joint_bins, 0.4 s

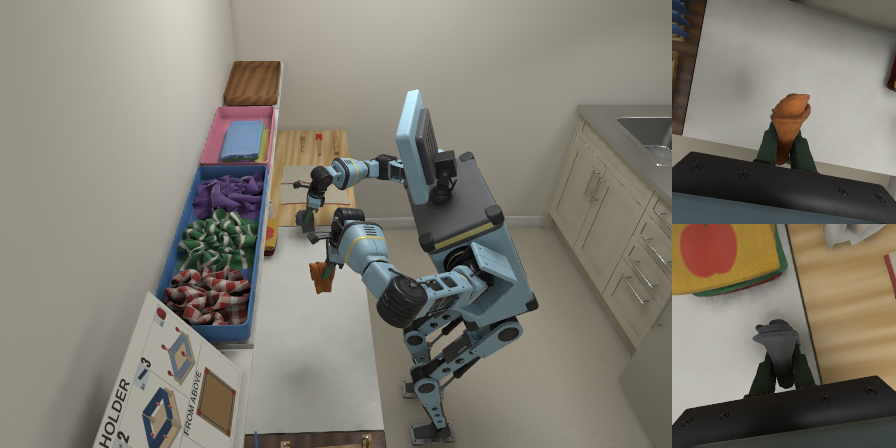R joints 73 62 -42 102 63 -84 31, 545 -407 86, 30 0 -95, -1 -100 -1, 21. L joints 147 40 -97 115 98 -87 75, 481 153 307, 30 0 -95, 0 -100 0, 16. Torso joints 385. Base. Camera 516 1232 1348, -5 -78 -62, -100 4 2

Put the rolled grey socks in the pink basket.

144 132 128 142 139 110 138 45 128 128 128 128 128 128 128 33 128 128 128 128
